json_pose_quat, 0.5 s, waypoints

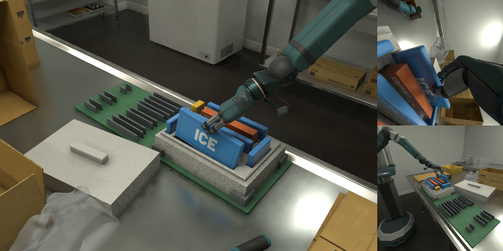R 421 633 172, 57 19 -80, -8 98 17, 13, tips 16 32 124, 22 59 126, 5 60 125. Base. Camera -46 1230 745, 54 -59 -60, -72 -69 2
{"arm": {"position": [0.421, 0.633, 0.172], "rotation": [0.304, -0.014, 0.948, 0.095], "gripper": 0.013, "thumb": [0.016, 0.032, 0.124], "index": [0.022, 0.059, 0.126], "middle": [0.005, 0.060, 0.125]}, "base": [0.000, 0.000, 0.000]}

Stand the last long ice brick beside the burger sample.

{"arm": {"position": [0.430, 0.648, 0.131], "rotation": [0.258, -0.032, 0.965, 0.022], "gripper": 0.000, "thumb": [0.019, 0.054, 0.116], "index": [0.020, 0.041, 0.119], "middle": [0.005, 0.055, 0.123]}}
